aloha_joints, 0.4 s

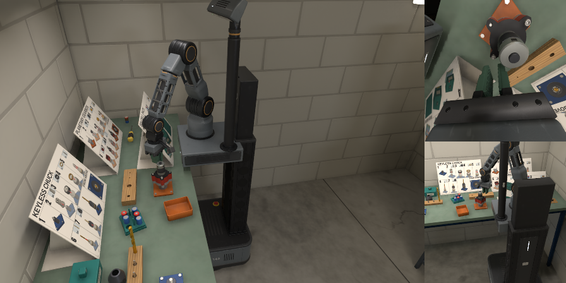R joints -43 15 132 0 33 80, 298 224 140, 0 0 -100, 60 80 0, 14. Torso joints 583. Base. Camera 253 1312 915, -16 -83 -54, -98 19 1
[-0.755, 0.256, 2.312, 0.004, 0.574, 1.398, 0.15, 0.583, 0.000, 0.000, 0.000]

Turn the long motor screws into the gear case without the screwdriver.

[-0.785, 0.176, 2.272, 0.004, 0.691, 1.222, 0.57, 0.583, 0.000, 0.000, 0.000]
